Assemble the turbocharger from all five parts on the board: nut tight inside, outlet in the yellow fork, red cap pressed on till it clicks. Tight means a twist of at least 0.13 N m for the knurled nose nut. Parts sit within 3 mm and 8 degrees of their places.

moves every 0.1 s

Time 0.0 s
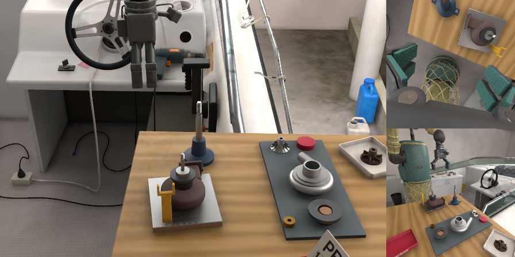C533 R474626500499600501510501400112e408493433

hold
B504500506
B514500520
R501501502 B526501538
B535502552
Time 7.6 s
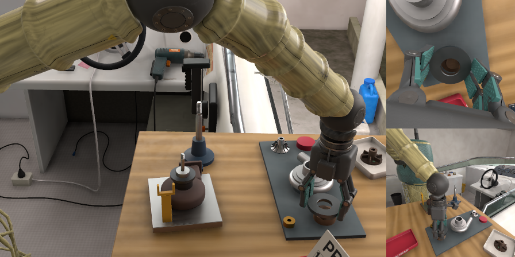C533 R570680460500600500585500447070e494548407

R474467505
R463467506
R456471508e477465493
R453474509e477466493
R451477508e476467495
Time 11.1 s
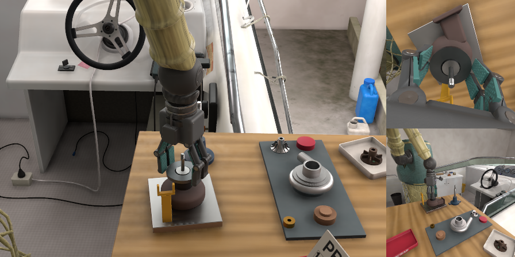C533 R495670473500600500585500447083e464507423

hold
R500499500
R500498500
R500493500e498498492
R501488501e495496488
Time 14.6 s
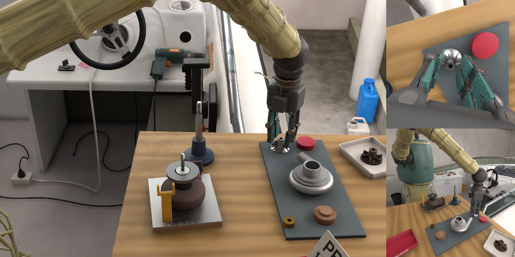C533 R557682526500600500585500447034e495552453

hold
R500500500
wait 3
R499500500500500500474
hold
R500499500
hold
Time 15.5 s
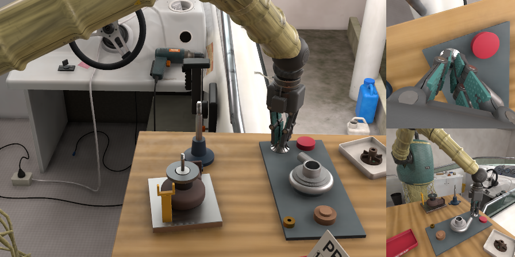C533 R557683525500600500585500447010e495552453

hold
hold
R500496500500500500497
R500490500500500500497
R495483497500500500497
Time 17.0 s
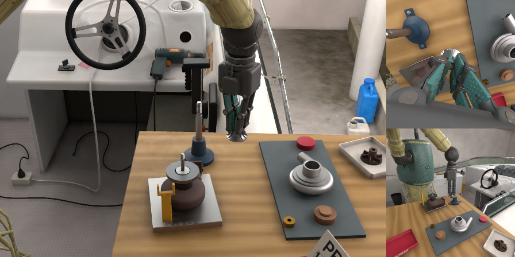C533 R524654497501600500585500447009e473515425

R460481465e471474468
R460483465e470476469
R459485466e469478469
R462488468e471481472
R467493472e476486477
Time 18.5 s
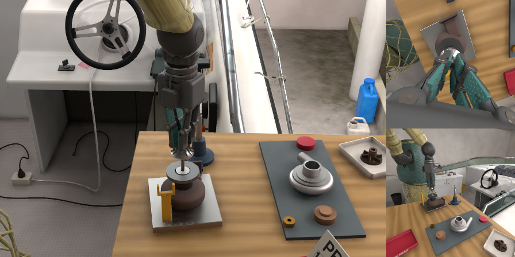C533 R495649472500600500585500447009e453500406

R500503500
R500503501
R500504501
R500504500
hold
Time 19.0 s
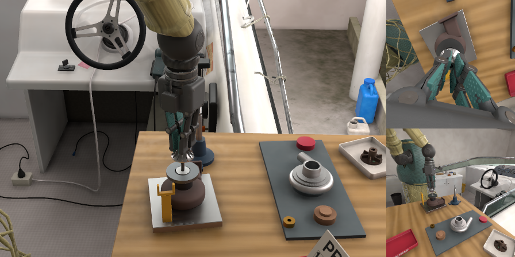C533 R495651472500600500585500447009e454501407

hold
hold
R499506500
R499512500
R500517501
R500518500500500500500
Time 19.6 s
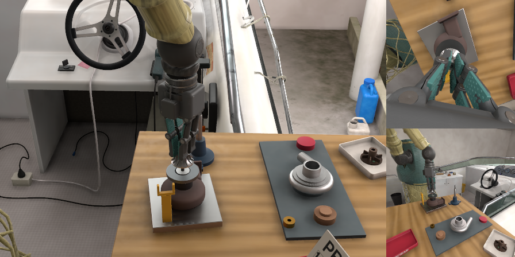C533 R495655472500600500585500447009e457502410

R500515500
R499510500
hold
R500501500
hold
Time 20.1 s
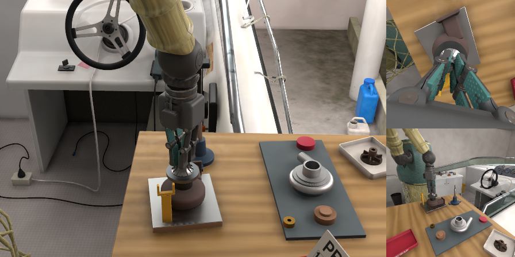C533 R495660472500600500585500447009e460503414

hold
R500501500
hold
R500502500
hold
hold
R500502500500500500532
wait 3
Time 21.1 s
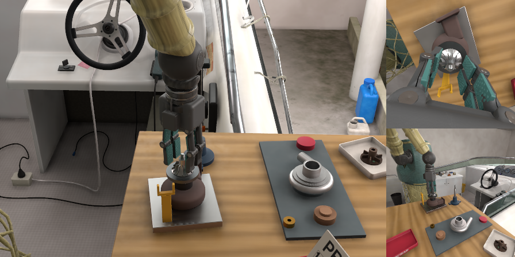C533 R495661472500600500585500447041e460504414

hold
hold
R500496501e499499495
R500489501e495497490
R502483499500499500500e492496485
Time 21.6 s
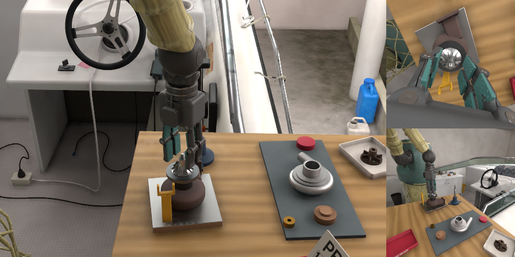C533 R495658472500600500585500447042e459503412

R508480497500497500500e492498479
R520484494500491500500e501507473
R534492490500482500500e513519467
R544501486500475500500e522529465
R549510485499471500500e527536468
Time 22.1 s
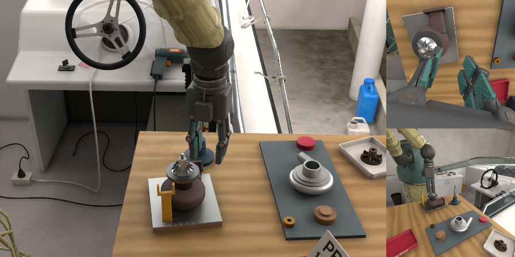C533 R511653467500600500597500476042e462510396

R550515485499470500500
R549519486500469500500
R548522486500468499500
R546526486500469499500
R544529487500469499500e525541488
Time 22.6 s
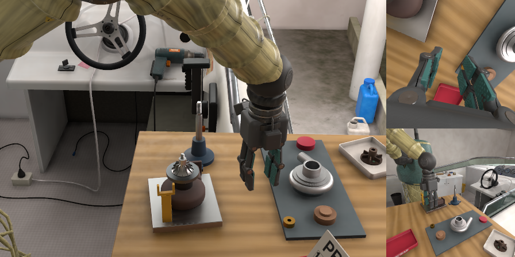C533 R537665459499600500594501533042e477532385

R542532488500469499500e524542491
R535532490500473499500e521538496
R525531493500480499500
R515525497500488499500
R507517499500494499500
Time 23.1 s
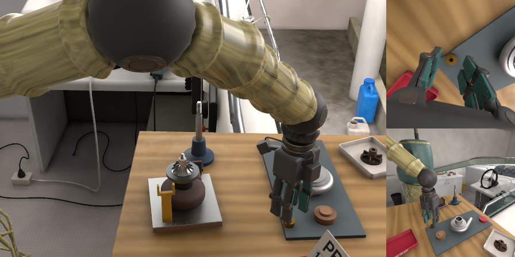C533 R551679454499600500576500565042e487550383

R502509501
hold
hold
hold
R500503501
R500507500
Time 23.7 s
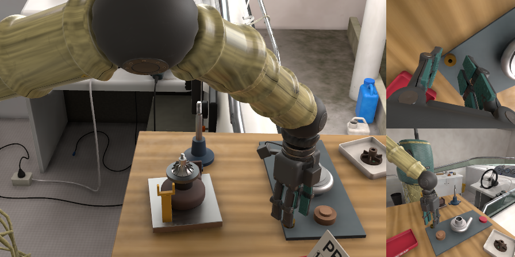C533 R552682454500600500575500566042e488551383

R500511500
R499512500
R499510500
R499507501
R500503501
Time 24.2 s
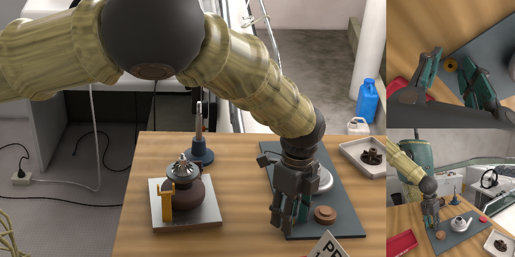C533 R552688454500600500575500566042e490554385

hold
hold
hold
R499499500500500500478
hold
hold
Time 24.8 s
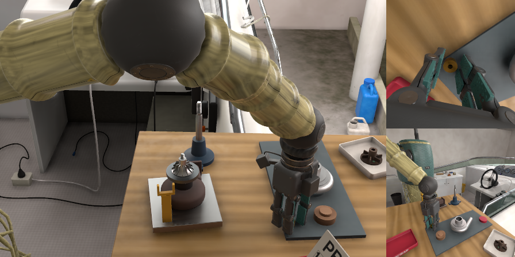C533 R552688454500600500575500566022e490554385

hold
R500496501
R500490501500500500497
R496481502500497500500e494493493
R488471504500491500500e489487488
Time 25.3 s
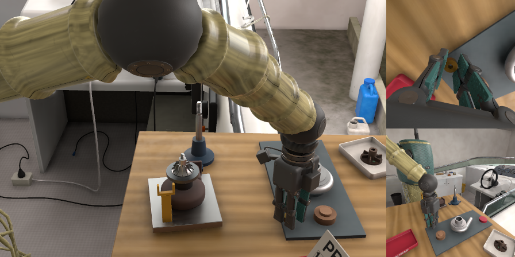C533 R551684455500600500574500567021e488552384

R479465506499483500500e485483485
R470463510499475500500
R463466512500470500500
R459469513500469501500
R457472513500469501500e486490485
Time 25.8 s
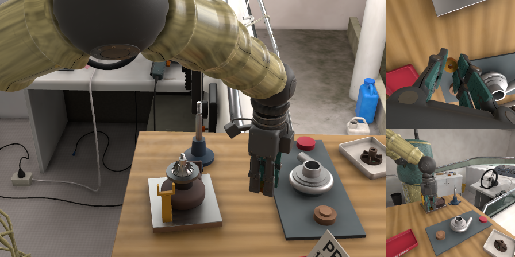C533 R535666460501600500537500593021e480543375

R456474514499468501500e487492485
R455477514499468501500
R454478515500468501500
R454481515500469501500
R454484515500470501500e494496494
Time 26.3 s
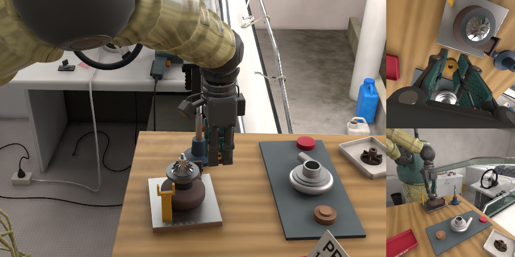C533 R511653467501600500479500598021e473537369

R458489514500474501500e497498497
R466496511500482501500e499498501
R475502508500489501500
R486505505500495501500
R494505502
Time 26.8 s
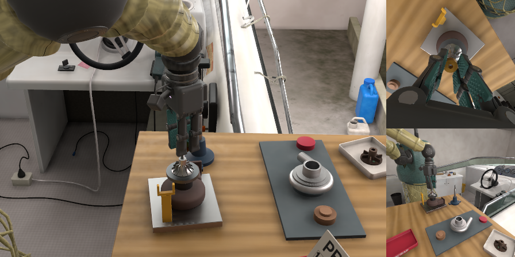C533 R495652472501600500450500587021e472536369

R498503501
hold
hold
R499503500
R499505500
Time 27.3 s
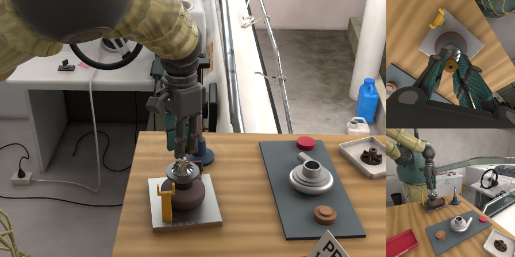C533 R494653472500600500450500587021e472536370

R500505500
R500504500
R500504500
R500504500
R500504501
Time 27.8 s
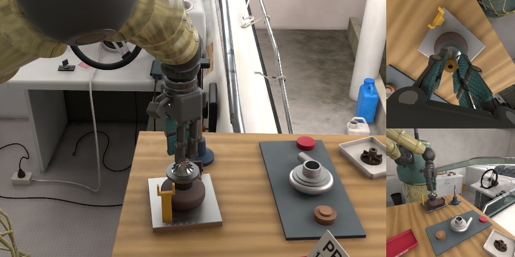C533 R495656472500600500450500587021e474537371

R499504500
hold
hold
R499502500500511500500
R499502500500524500500e499495504
R499502500500538500500
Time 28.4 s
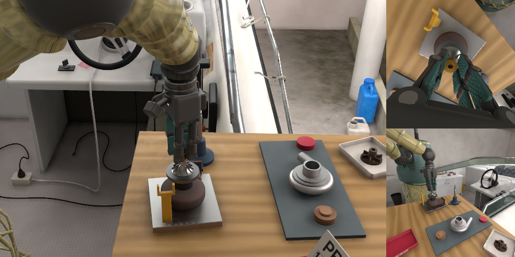C533 R495656472500600500466500594021e473536372

R499502500501549500500
R499502500500553500500e495483514
R500502500500555500500
R500502500501555500500
R499502500501554500500e492479520
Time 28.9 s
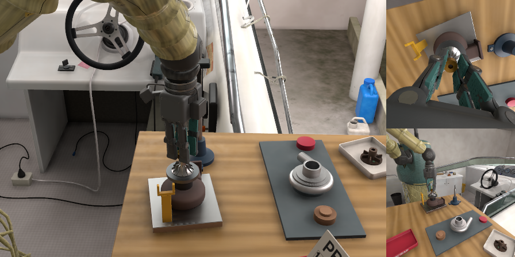C533 R495656472500600501557499582021e470526380

R499502500500554500500
R499502500500555500500e491477526
R499502500500555500500
R499502500500554500500
R499501500500554500500e487475535
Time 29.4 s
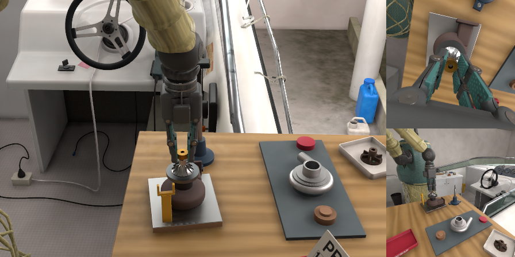C533 R495656472500600500600500495021e464513394

R499501500500554500500
R499501500500555500500
R499501500500555500500e484478542
R499501500500555500500
R499501500500554500500
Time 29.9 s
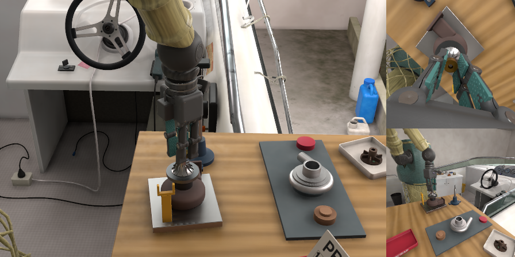C533 R495656472500600500548500412021e456501414

R499501500500554500500
R499501501500555500500e484487542
R499501501500555500500
R499501501500554500500
R499501501500554500500
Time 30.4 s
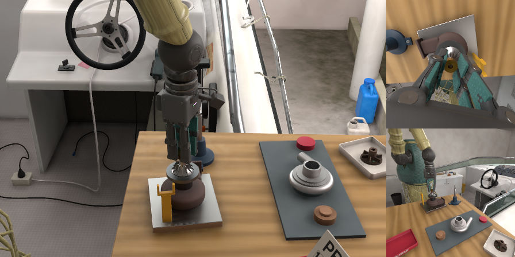C533 R495656472500600500451500413021e448494437

R499500501500552500500e487496535
R499500501500543500500
R499500501500532500500
R499500501500517500500
hold
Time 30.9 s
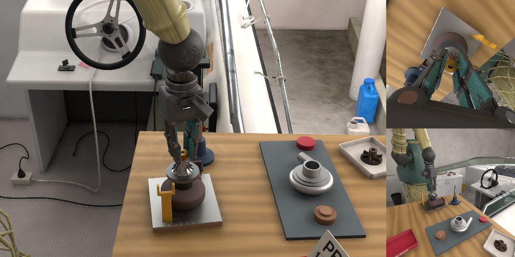C533 R495657472500600500407500463021e443493450

hold
R499500501500500500512
hold
hold
hold
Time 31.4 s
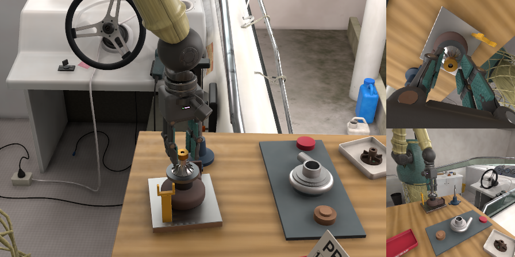C533 R495657473500600500407500464033e442493450

R500500500500498500500
R500500500500488500500
R500500500500476500500
R500500500500462500500e510502473
R500500500500451500500
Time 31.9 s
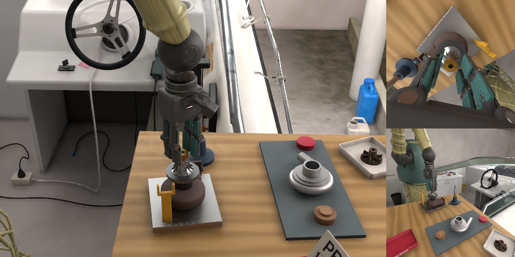C533 R495657473500600500424500434033e445493444

R500500500500446500500
R500500500500445500500e516507460
R500500500500446500500e517510458
R500500500499445500500e517513457
R500500500500445500500
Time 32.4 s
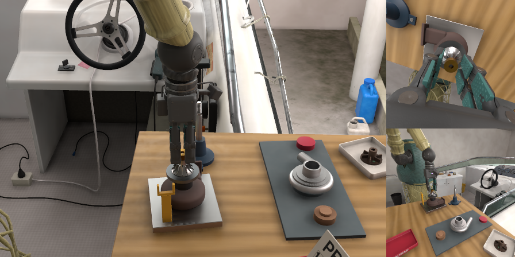C533 R495657473500600500518500402033e453498422

R500500500500446500500
R500500500500446500500e517520458
R499500501500445500500
R500500501500445500500e518525459
R500500500499446500500
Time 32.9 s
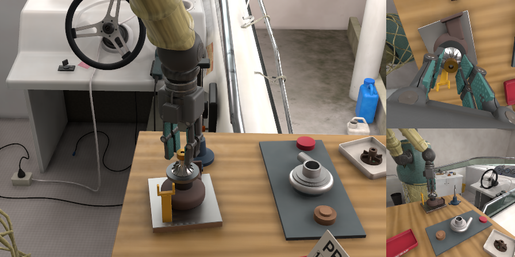C533 R495656473500600501594500465033e462509399

R500500500499446500500e515527465
R499500501500445500500
R500500500500445500500e512527470
R500500500500445500500
R500500501500446500500e510524477
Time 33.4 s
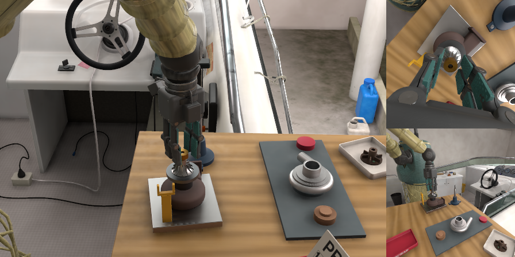C533 R495656472500600500584500554033e469523382

R500500501500447500500
R499500501500456500500e506518485
R499500500500469500500
R499500500499483500500
hold
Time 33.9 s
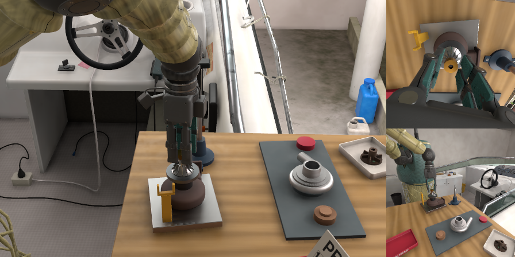C533 R495656472500600500521500598033e472531375

hold
hold
R500500500501500500486
hold
hold
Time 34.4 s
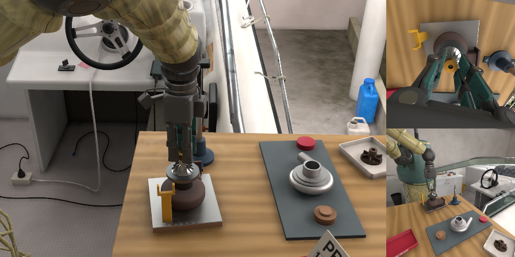C533 R495657472500600501520499598022e472531375

hold
R500499501500502500500
R500499501500512500500e499497503
R500499501500524500500
R500500501500538500500e495486512
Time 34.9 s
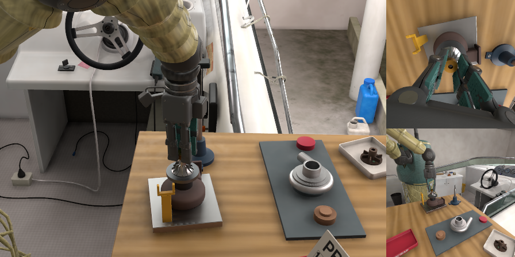C533 R495657472500600501537499593021e471530377

R500500501500550500500
R500500501500555500500e492477521
R500500501500556500500
R500500501500556500500e489475526
R500500501500555500500
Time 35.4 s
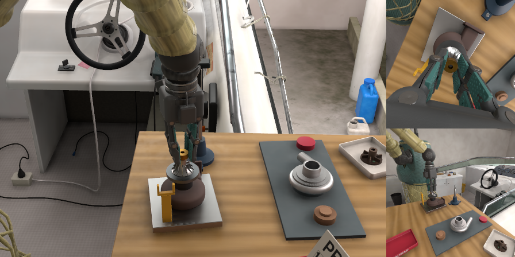C533 R495657472500600500598500519021e467518388

R500500501500555500500
R500500501500555499500e486473535
R500500501500555499500
R500500501500555500500
R500500501500556500500
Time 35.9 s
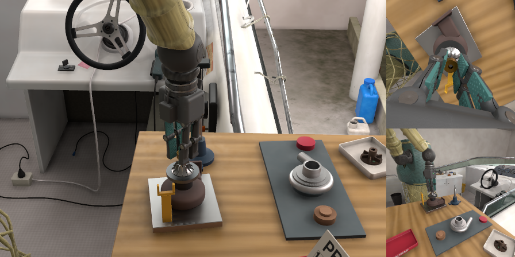C533 R495657472500600500567500426021e459504408

R500500501500556500500e482480544
R500500501500555500500
R500500501500555499500
R500500501500555499500e483488542
R500500501500555500500
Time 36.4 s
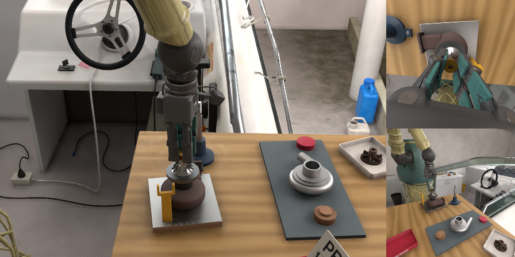C533 R495657472500600500479500402021e450495431

R500500501500555500500
R500500501500553500500
R500500501500543500500
R500500501500531500500e492498521
R500500501500517499500
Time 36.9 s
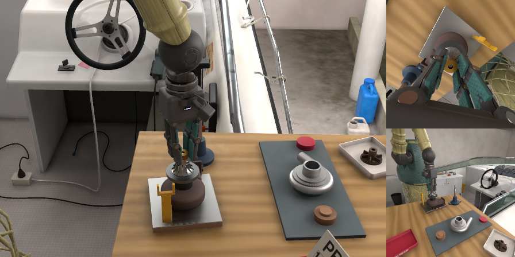C533 R495657472500600501408500461021e444493448

hold
R500500501500500500500
hold
R500500501500499500512
hold
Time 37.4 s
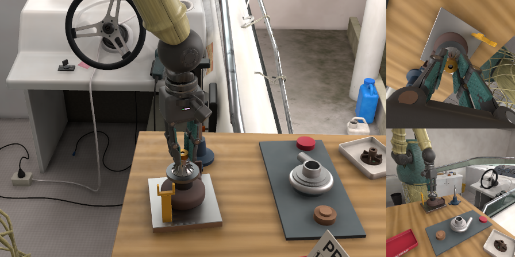C533 R495657472500600500406500467021e443493450

hold
hold
R499499500500498500500
R499499500500489500500
R500500500500477500500e507501483
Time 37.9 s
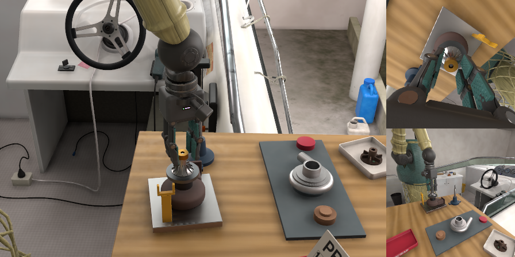C533 R495657473500600500407500463033e443493448

R500500500500464500500
R500500500500453500500e513504467
R500500500500449500500
R500500500499449500500
R500500500499448500500e516510461
